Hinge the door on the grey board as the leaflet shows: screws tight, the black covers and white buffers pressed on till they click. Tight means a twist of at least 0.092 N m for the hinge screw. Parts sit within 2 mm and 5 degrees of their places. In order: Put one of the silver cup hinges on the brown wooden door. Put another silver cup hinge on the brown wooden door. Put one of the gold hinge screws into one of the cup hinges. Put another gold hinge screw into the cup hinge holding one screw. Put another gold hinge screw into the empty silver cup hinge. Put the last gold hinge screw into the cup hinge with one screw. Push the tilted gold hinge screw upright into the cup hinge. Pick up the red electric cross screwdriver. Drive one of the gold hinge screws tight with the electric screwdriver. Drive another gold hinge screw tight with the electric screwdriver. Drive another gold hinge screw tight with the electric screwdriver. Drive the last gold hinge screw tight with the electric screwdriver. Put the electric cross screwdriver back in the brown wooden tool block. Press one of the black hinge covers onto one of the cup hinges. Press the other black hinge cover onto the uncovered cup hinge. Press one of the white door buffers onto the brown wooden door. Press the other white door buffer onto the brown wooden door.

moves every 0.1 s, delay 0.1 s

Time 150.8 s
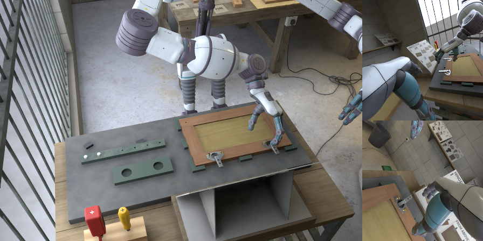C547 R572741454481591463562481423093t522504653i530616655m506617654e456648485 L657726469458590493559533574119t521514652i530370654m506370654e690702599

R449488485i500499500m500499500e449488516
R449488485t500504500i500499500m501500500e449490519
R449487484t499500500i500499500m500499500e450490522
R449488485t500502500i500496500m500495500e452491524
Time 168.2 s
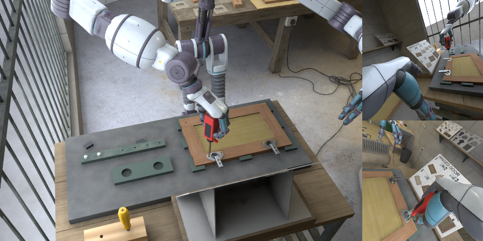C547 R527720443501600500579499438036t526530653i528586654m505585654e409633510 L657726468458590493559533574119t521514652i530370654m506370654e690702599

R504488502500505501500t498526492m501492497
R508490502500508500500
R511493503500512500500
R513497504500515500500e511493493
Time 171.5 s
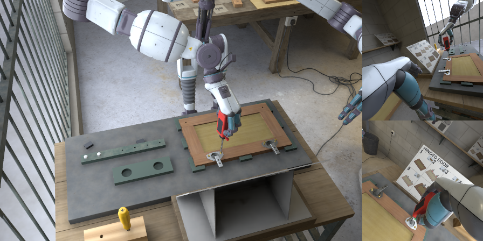C547 R540720446500600500543500410036t522529653i530585654m506587654e422630501 L657726469458590493559533574119t521514652i530370654m506370654e690702599

hold
hold
hold
R499506500
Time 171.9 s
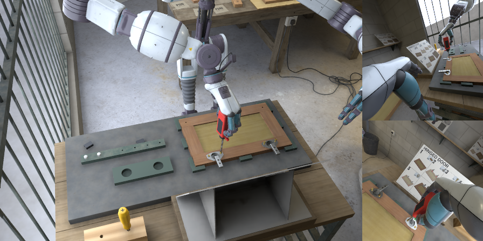C547 R540720446500600500543500410036t522529653i530585654m506587654e422631501 L657726469458590493559533574119t521514652i530370654m506370654e690702599

R499507500
hold
hold
hold
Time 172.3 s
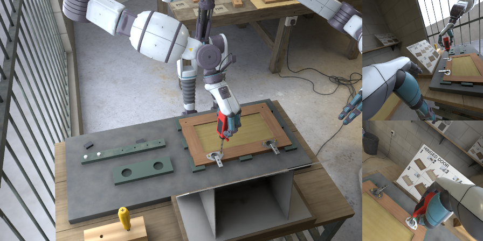C547 R540721446500600500543500410036t522529653i530585654m506587654e422631501 L657726469458590493559533574119t521514652i530370654m506370654e690702599

R499507500
hold
hold
hold
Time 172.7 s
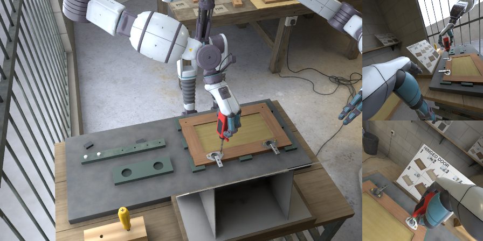C547 R540721446500600500543500410036t522529653i530585654m506587654e422631501 L657726469458590493559533574119t521514652i530370654m506370654e690702599

R499507499
hold
hold
hold
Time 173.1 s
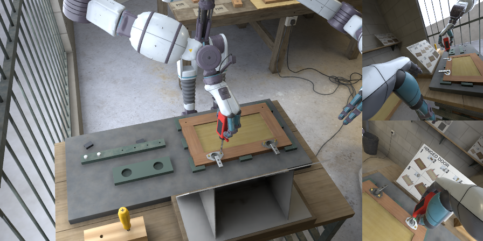C547 R540721446500600500543500410036t522529653i530585654m506587654e422631501 L657726469458590493559533573119t521514652i530370654m506370654e690702599

R500507500
hold
hold
R499507500
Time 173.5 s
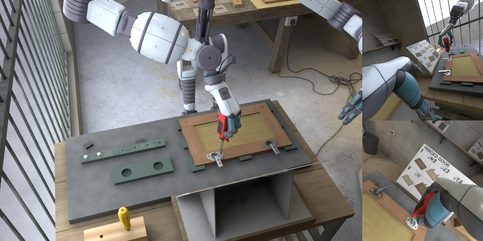C547 R540722446500600500543500410036t522529653i530585654m506587654e422631501 L657726469458590493559533573119t521514652i530370654m506370654e690702599

hold
Rt503526493
hold
hold
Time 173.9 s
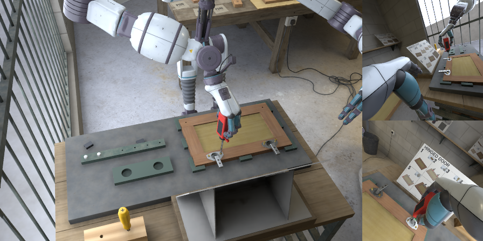C547 R540722446500600500543500410036t519530653i530585654m506588654e422632501 L657726469458590493559533574119t521514652i530370654m506370654e690702599

hold
hold
Rt509527493i499485496m500488496
hold
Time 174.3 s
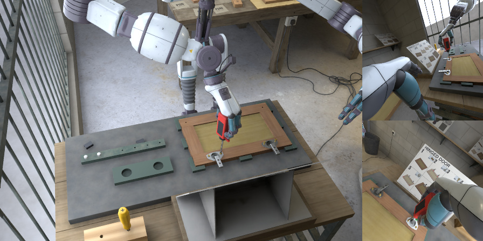C547 R540722446500600500544500410036t515529652i530583654m507589654e422632501 L657726469458590493559533574119t521514652i530370654m506370654e690702599

Rt514527493
Rt516528493m499486496
Rt517528493
R497505499500501500500
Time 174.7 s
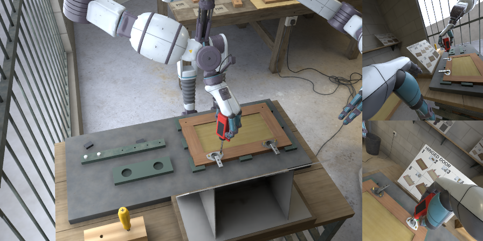C547 R540722446500600500545500411036t513529652i530583654m508590654e422632501 L657726469458590493559533573119t521514652i530370654m506370654e690702599

R497504499500495500500t518528493e498498502
R498503499501488500500
R498502500501485500500t517528493
R499500500500485500500
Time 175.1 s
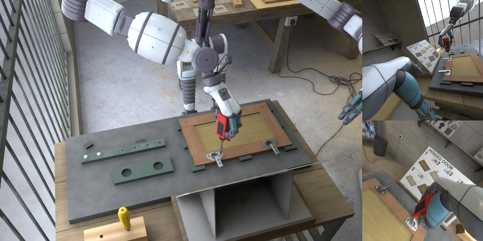C547 R540722446500600500557500418037t519529653i530584654m507588654e420630503 L657726469458590493559533573119t521514652i530370654m506370654e690702599

R499500500500487500500
R500499501500490500500i499484496m499491497e498496502
R500499501500492500500
R500498500500492500500t505528492
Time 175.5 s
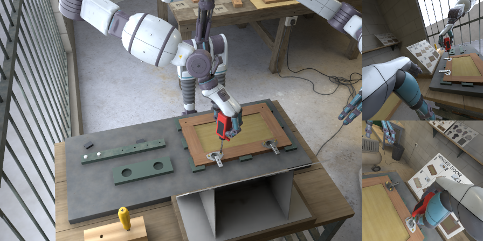C547 R539722446500600500572500431036t527529653i529585654m506585654e419629504 L657726468458590493559533574119t521514652i530370654m506370654e690702599

R500498500500493499500t503527492i500482495
R500497500500494499500
R500497500t500527493
hold
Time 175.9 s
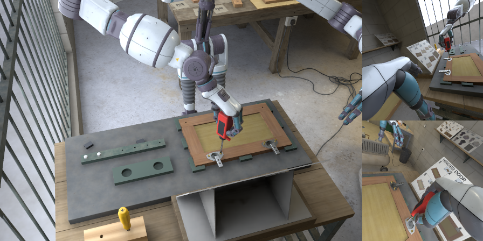C547 R539721446500600500579500439035t529530653i529586655m505585654e418629504 L657726468458590493559533573119t521514652i530370654m506370654e690702599

Rt499526493
hold
hold
Rt499527493
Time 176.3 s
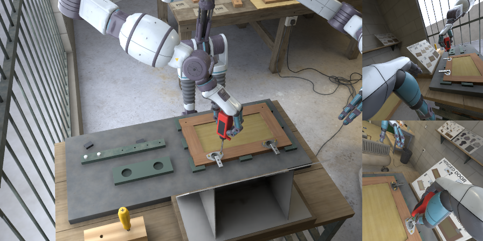C547 R539721446500600500579500438035t527529653i529586655m505585654e418629504 L657726468458590493559533574119t521514652i530370654m506370654e690702599

hold
R499500501t498527493
hold
hold
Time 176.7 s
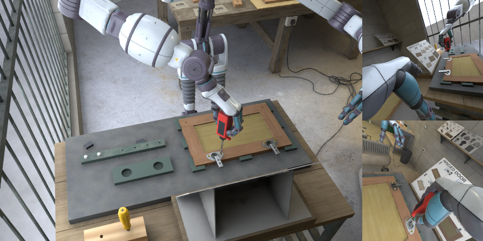C547 R539721446500600500579500438036t525529654i529586655m505585654e418629504 L657726468458590493559533573119t521514652i530370654m506370654e690702599

hold
R503493501
R507487502500502500500e506490499
R520487506500506500500t499527492m501492497
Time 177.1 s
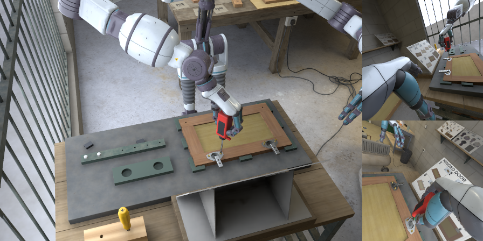C547 R540719446500600500578500438036t525529654i529585655m505586654e419628504 L657726468458590493559533574119t521514652i530370654m506370654e690702599

R534493510500510501500
R546500514500513501500
R552500514500515500500e546496477
R553500514500516500500e552495477
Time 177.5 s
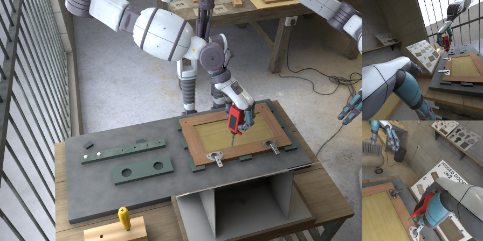C547 R555717451500600500567500426036t523529653i529585655m506587654e434625496 L657726469458590493559533574119t521514652i530370654m506370654e690702599

R551500515499516500500e555497479
R545500514499514500500e551499483
R538499512499512500500e545498488
R528500509499509500500e534499492
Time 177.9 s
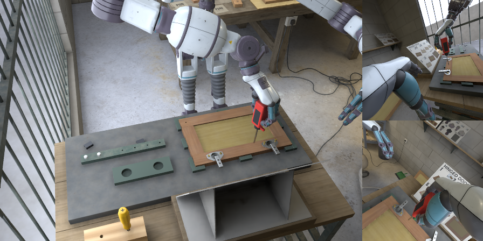C547 R576717456500600500549500413036t523529653i529585655m506587654e456624488 L658726468458590493559533573119t521514652i530370654m506370654e690702599

R518500505499505500500e523500495
R508499502500502500500e511500498
Re503500499
hold
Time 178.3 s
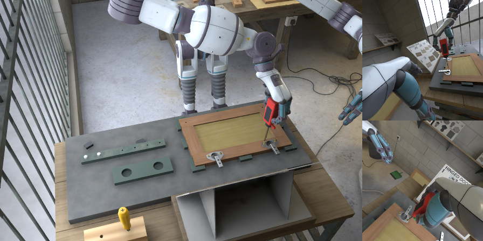C547 R583718458500600500543500410036t523529653i529585655m506587654e462624487 L657726468458590493559533574119t521514652i530370654m506370654e690702599

hold
hold
hold
hold
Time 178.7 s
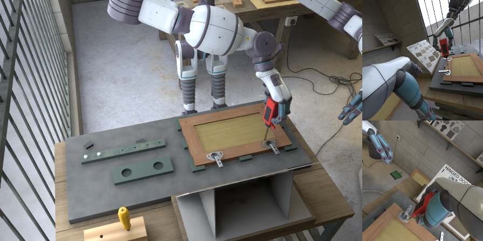C547 R583717458500600500543500410036t523529653i529585655m506587654e462624487 L657726468458590493559533574119t521514652i530370654m506370654e690702599

R500499500t500526492
R500498500
hold
hold
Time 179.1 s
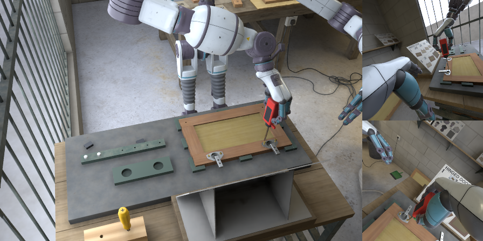C547 R583717458500600500543500410036t522529653i529585654m506587654e462624487 L657726468458590493559533574119t521514652i530370654m506370654e690702599

hold
R501500499
R501501498
R500502499
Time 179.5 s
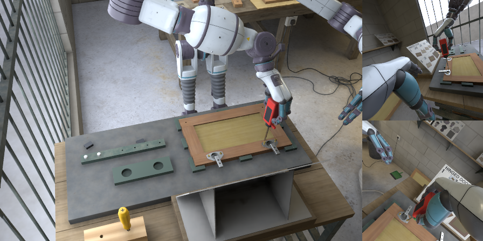C547 R584718458500600500543500410036t522529653i529585654m506587654e462625487 L657726468458590493559533574119t521514652i530370654m506370654e690702599

R500502500
R500502500
R500502500
R500503501
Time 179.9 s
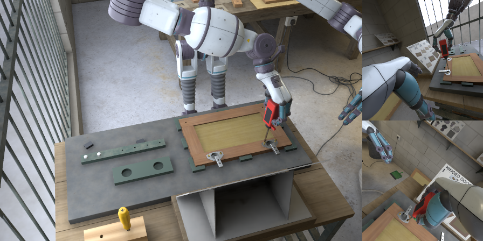C547 R584719458500600500543500410036t522529653i529585654m506587654e462626487 L657726468458590493559533574119t521514652i530370654m506370654e690702599

R500504501
R500506500
R500507500
R499507500
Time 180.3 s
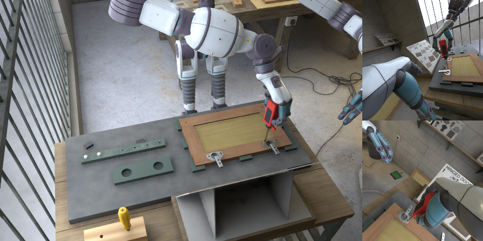C547 R584719458500600500543500410036t521529653i529585654m506587654e462626487 L657726469458590493559533574119t521514652i530370654m506370654e690702599

R499508500
hold
hold
hold
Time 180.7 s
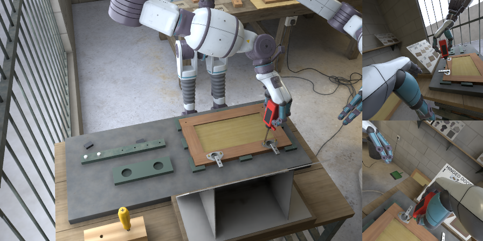C547 R584720458500600500543500410036t521529653i529585654m506587654e462626486 L657726469458590493559533574119t521514652i530370654m506370654e690703599

R499508500
hold
hold
hold
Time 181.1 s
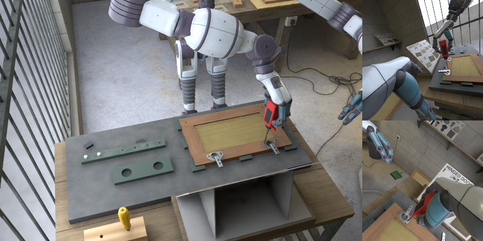C547 R584720458500600500543500410036t521529653i529585654m506587654e462627486 L657726469458590493559533574119t521514652i530370654m506370654e690703599

R499507500
R499507500
R499507500
hold
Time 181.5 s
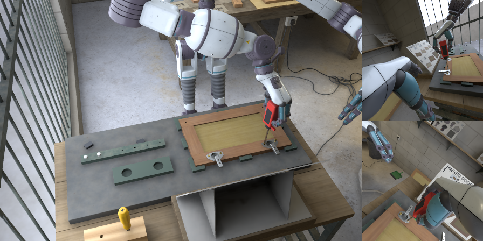C547 R584720458500600500543500410036t521529653i529585654m506587654e462627486 L657726469458590493559533574119t521514652i530370654m506370654e690702599

R499507499
hold
R499507500
hold
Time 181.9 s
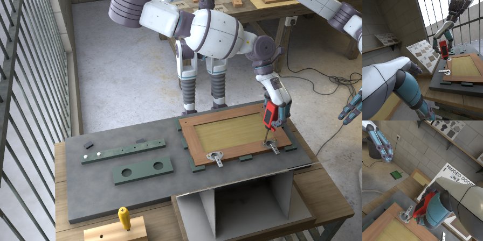C547 R584721458500600500543500410036t521529653i529585654m506587654e462627486 L657726469458590493559533574119t521514652i530370654m506370654e690702599

R500507500e503500500
R500507500
R499507500
R499507500t503527493
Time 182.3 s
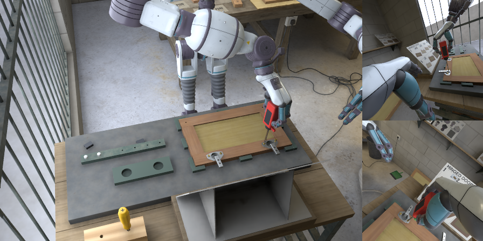C547 R584721458500600500543500410036t521529653i529585654m506587654e463627486 L657726469458590493559533574119t521514652i530370654m506370654e690702599

R499507500
hold
R499507500
hold
